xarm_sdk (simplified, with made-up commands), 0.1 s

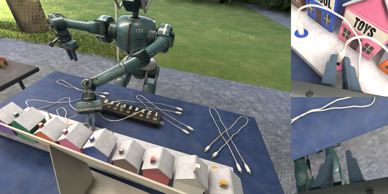R 330 -294 175, -18 2 -98, -16 -99 1, 24. L 685 31 45, 72 44 -53, 52 -85 1, 12. Base. Camera 1063 365 597, -77 -19 -62, -29 96 7
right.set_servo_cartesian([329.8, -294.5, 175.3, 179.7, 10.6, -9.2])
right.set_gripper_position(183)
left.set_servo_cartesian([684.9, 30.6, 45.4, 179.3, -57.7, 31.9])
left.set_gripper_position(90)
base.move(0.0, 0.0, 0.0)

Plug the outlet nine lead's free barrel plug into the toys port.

right.set_servo_cartesian([331.9, -294.2, 175.2, 179.7, 10.8, -9.2])
left.set_servo_cartesian([681.7, 30.6, 27.9, 179.4, -54.7, 31.4])
left.set_gripper_position(4)
base.move(0.1, 0.3, 0.0)
